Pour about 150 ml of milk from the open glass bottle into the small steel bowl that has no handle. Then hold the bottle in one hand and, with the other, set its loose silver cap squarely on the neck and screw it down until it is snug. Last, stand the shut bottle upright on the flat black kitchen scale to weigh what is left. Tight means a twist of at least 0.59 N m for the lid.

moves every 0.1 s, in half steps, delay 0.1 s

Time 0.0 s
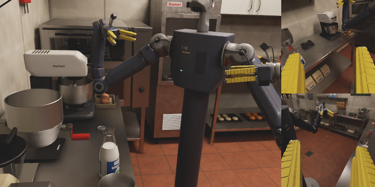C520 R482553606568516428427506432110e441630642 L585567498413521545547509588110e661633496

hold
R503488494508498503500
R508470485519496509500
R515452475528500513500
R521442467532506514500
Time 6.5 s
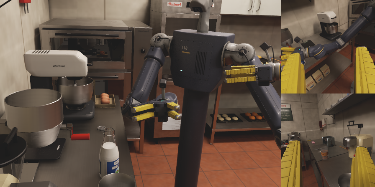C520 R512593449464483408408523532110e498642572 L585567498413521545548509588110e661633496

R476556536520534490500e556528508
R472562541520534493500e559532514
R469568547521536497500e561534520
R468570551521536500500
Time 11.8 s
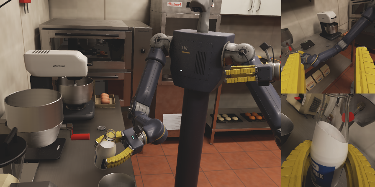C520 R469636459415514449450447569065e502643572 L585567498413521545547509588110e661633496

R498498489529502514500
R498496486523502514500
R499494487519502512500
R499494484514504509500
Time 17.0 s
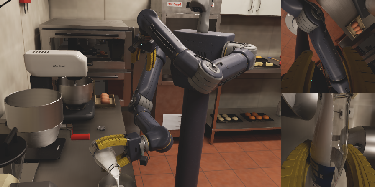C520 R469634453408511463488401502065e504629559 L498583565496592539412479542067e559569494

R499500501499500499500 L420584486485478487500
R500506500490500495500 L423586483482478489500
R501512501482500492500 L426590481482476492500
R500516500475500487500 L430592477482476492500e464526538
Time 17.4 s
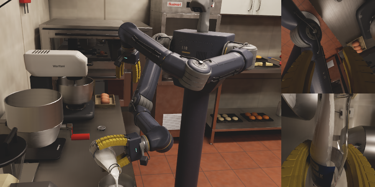C520 R469635453408511462485401506065e504630559 L483598562500596529405491531067e551570502

R500518500470498484500 L433594474482476495500
R500516503467500484500 L435594473480476496500
R498504504467500484500 L438596470482476498500
R498492504467500484500 L442598469480476499500
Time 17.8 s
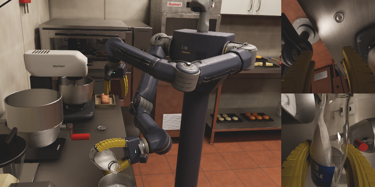C520 R469638453409512460475407528065e505633562 L470618557501599516401499514067e544575510

R497486506467500484500 L446596468482476500500
R500486506467500484500 L452592468482478500500
R498488504472500487500 L462576473486482502500
R498492504479500489500 L473558479489488502500
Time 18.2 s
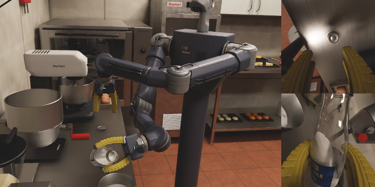C520 R468636454411513456465420548065e504636564 L459637551501600504400502498067e539582519

R499494501489500494500 L485532487
R500496500496500498500 L493512495497498503500
L500500500
hold
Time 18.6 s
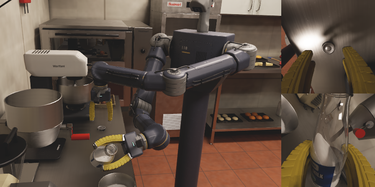C520 R468636454411513456462425554065e504637565 L456643549500600500400500493067e538584521

L500500500500500500500
hold
hold
hold
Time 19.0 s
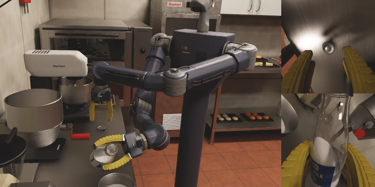C520 R468636454411513456462425554065e504637565 L456643549500600500400500493067e538584521

hold
hold
hold
hold
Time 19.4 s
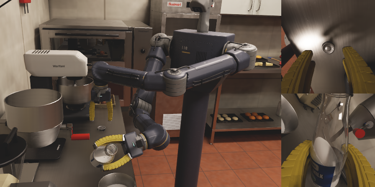C520 R468636454411513456462425554065e504637565 L456643549500600500400500493067e538584521

R499498525492504500500 L500524503500500500491
R496500549483506499500 L498546504
R494502562475508496500 L500554506
R496500558469508493500 L500548503e501520507
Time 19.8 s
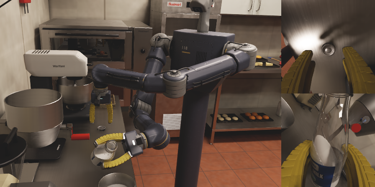C520 R467636461410510457463430561065e503643571 L456649549500600500400500493067e538589523

R497498554467508490500 L501538501
R499498550465508488500 L500530500500500500460
R498498548465506488500 L500516500500500500460
R501500545467506487500 L500504500500500500460
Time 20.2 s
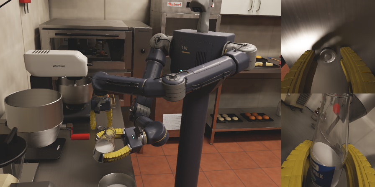C520 R467636472409507459462450578065e504650579 L456657550500600500400500493046e538591524

R501498545467506487500 L500500500500500500460
R501496543465506486500 L500500500
R501498545467506484500
R501498545468504486500
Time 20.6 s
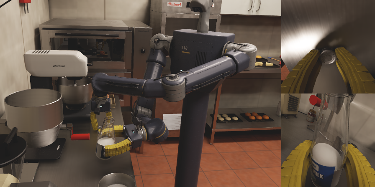C520 R467636481408506461461475589065e508656587 L456656550500600500400500493032e538591524

R502496544469504487500
R501496543474506489500e508520530
R500498538485506492500
R498500531492504497500
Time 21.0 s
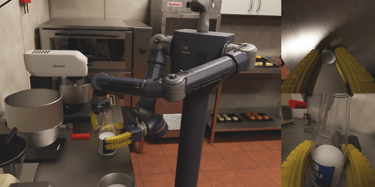C520 R467635491407507463463498593065e510661593 L456656550500600500400500493032e538591524

R499500520
hold
R500498500
hold
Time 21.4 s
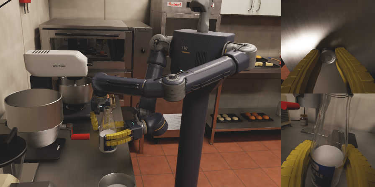C520 R467636494407507463463500593065e510662595 L456656550500600500400500493032e538591524

hold
L501476499
L505448493500496500500
L513424475501484501500
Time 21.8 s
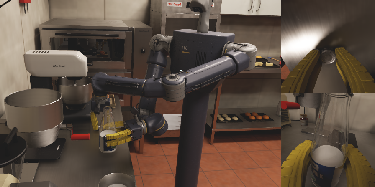C520 R467636494407507463463500593065e510662595 L456653549500600500400500493032e538588522

L522418459504474502500
L523414444507468499500
L517412441510466499500
L510414437510464502500
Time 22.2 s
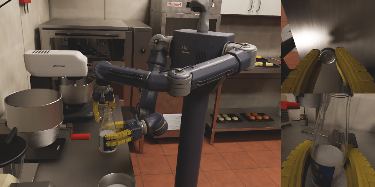C520 R467636494407507463463500593065e510662595 L460636540499600503403500474032e544579512

L508418431512464505500
L505422428513466505500e530474462
L505424425511466506500
L507426424512466508500
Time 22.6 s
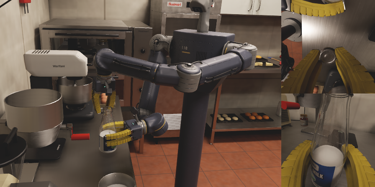C520 R467636494407507463463500593065e510662595 L461619526494599511413500451031e550572503

L511430420512464508500
L517436417510464508500
L525442418507466507500
L535450422505468506500
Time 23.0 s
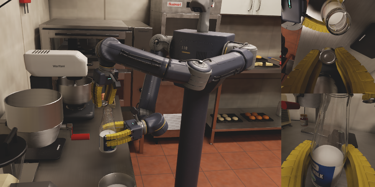C520 R467636494407507463463500593065e510662595 L465603507484597516431500428031e558567495

L540460428504470504500
L535472444503476503500
L529482460501482501500
L515492481
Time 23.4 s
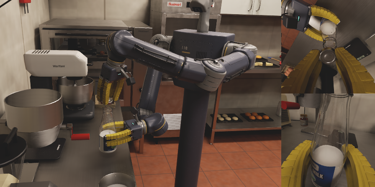C520 R467636494407507463463500593065e510662595 L472597495479597515444500417031e567566488

hold
L500500500
hold
hold
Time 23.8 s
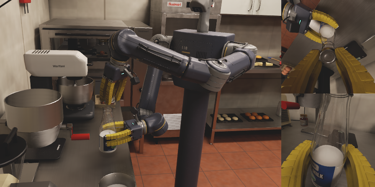C520 R467636494407507463463500593065e510662595 L473596494478597514446500416031e568566487

L500506500499498501500
L499514501
L499524501
L499526501
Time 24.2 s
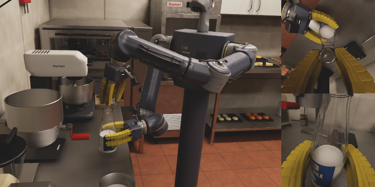C520 R467636494407507463463500593065e510662595 L473599494478597514446499416031e568568487

L499524501
L499520501
L496512504
L491504505
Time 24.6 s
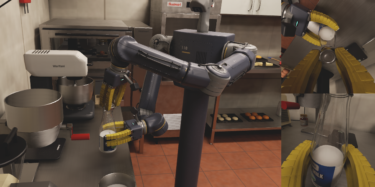C520 R467636494407507463463500593065e510662595 L472603494478597514446500416031e568571487

L490498507
L490498507499500499500
L494500505495500491500
L496502504490500482500
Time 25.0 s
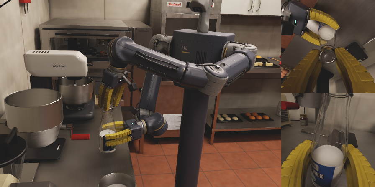C520 R467636494407508463463501593065e510662595 L471603495480597512446500416031e565569489

L496502504486500478500
L497504503486500478500
R503498500501500501500 L500506503488500481500
L501506501491500484500
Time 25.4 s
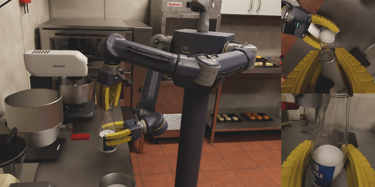C520 R467636494407508464464501593065e510662595 L470604495494600504446500416031e558561495

R501496499 L503506500
L503506497497506497500
L503506497500530500500e501506499
L501504499500560500500
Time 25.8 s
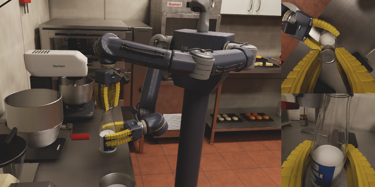C520 R467636493407507464464500593065e510662595 L471605495499600500443500418031e556559497

L501504501499586499500
L501504501497600500500
L500504500499608501500
L501504499500610500500
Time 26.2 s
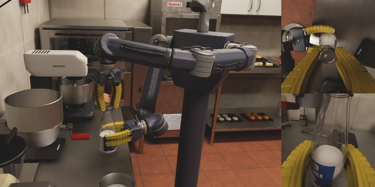C520 R467636494407507464464500593065e510662595 L471605495500600500406500466031e557555497

L501504499500608500500
L501504501499608501500e501490499
L501504501499610501500e501492499
L500504500500610500500e503490500
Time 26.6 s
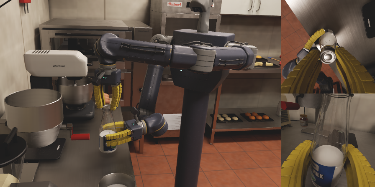C520 R467636494407507464464500593065e510662595 L471605495500600500409500542031e557552497

L500504500500610500500e501488501
L500504500499608501500e503488500
L500504500499608501500e503488500
L500504500499610501500e503488500
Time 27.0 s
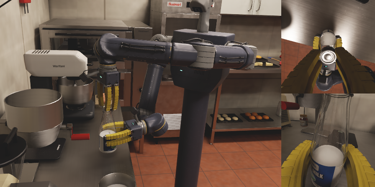C520 R467636494407507464464500593065e510662595 L471605495500600500464500593031e557549497

L500502500499610501500e503490500
L501502501499610501500
L501502501500608500500
L500504500500608500500
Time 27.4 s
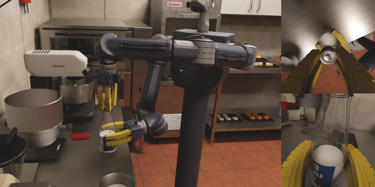C520 R467636494407507464464500593065e510662595 L471605495499600500540500591031e557546498

L500502500500610500500
L500502500499608501500
L500502500499608501500
L500502500500608500500
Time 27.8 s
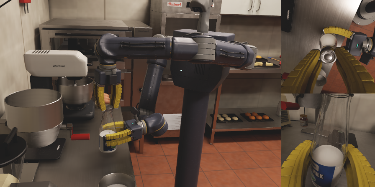C520 R467636494407507464464500593065e510662595 L471605495500600500593500537031e557544499

L500502500500608500500e501498499
L500500500499606501500e503500497
L501502501499596501500
L500500500500580500500
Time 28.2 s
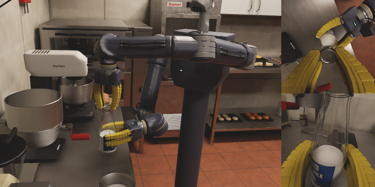C520 R467636494407507465465500594065e511662594 L471605495499600500593501463031e557543499

L500502500500550500500
L500500500500524500500
hold
hold
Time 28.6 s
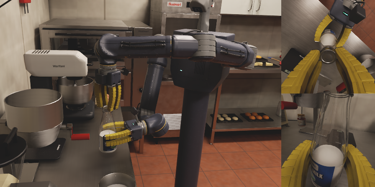C520 R467636494406507467467500594065e512661593 L471605495499600500580500440031e557542499

R501498499500490500500 L500502500500508500532
hold
hold
hold
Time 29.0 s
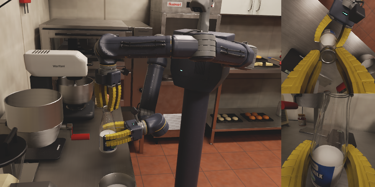C520 R467636494406507466466500594065e511661594 L471605495500600500580500440031e557542499

hold
hold
hold
hold
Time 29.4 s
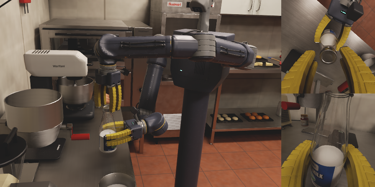C520 R467636494408507463462500593065e509662595 L471605495499600500578500438060e557543499

L501494501500500500504
L501466501
R500498500501502499500 L504440502498502504500
L514440504492502515500
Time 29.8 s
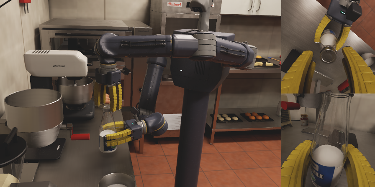C520 R467636493407507463463500593065e510662595 L471601495499600500578501438065e558539499

R497496500500502500500 L527460506486500526500
R479486500500508500500 L532474509483500532500
R456474499500516500500 L531478513484500533500
R435462491500522500500 L531480513484500533500
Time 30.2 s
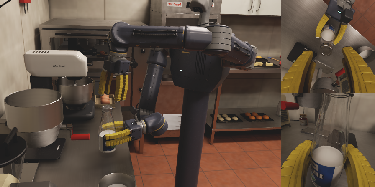C520 R464634494406507467467500594065e510660592 L476593497481598489577508437065e575534488

R424454485500526500500 L531482510484500533500
R416452479500526500500 L531482510483500532500
R412456477499526499500 L531482510483500532500
R406464480499524499500 L531482510484500533500e561512472
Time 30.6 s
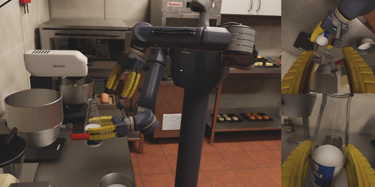C520 R448626490401507485485500599065e506650578 L482589499458588477574518435065e589534481

R405472484501522499500 L531482510486500532500e557516473
R398486492501522499500 L531482510484500530500
R398498501500520500500 L528482510484502528500
R400510509500518500500 L524486508489502524500
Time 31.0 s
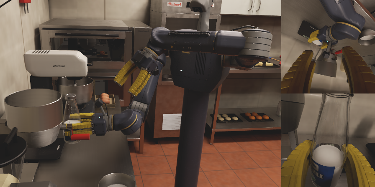C520 R427622487400508502502500600065e498638568 L489585501440573468569527432065e600536476

R401520516500516500500 L517490506492500518500
R405528524499514499500 L508496503495500510500
R414532527499512499500
R428532525501510499500
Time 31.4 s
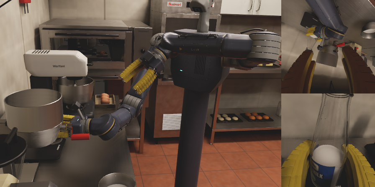C520 R407626491401507513513500599065e489630565 L492583502432564465565531430065e603537475

R445530520501508499500
R467528514
R483528508499502499500
R494528503
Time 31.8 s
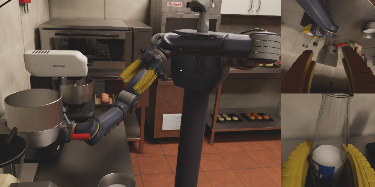C520 R397634495402508518518500598065e486626564 L492583502432564465565531431065e603537475

R500524500
R501514501500500500500
hold
R500500500
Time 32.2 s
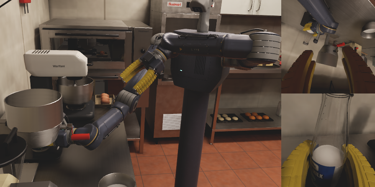C520 R397637495402507518519500598065e486626564 L492583502432564465565531431065e603537475

hold
hold
R500502500500500500522
hold
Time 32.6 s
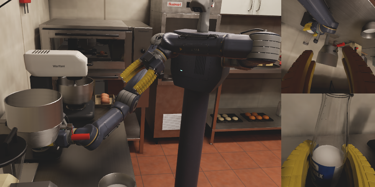C520 R397637495402507519519500598065e486625564 L492583502432564465565531431065e603537475

hold
hold
hold
hold
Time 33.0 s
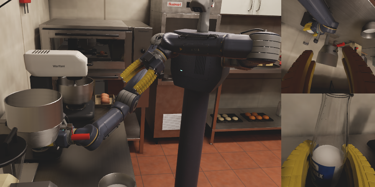C520 R397637495402507519519500598065e486625564 L492583502432564465565531431065e603537475

hold
hold
hold
hold
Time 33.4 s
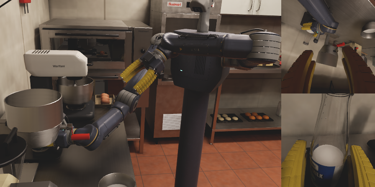C520 R397637495402507519519500598093e486625564 L492583502432564465565531431065e603537475

R503498500500500500518
R526496496
R550492490
R574490484
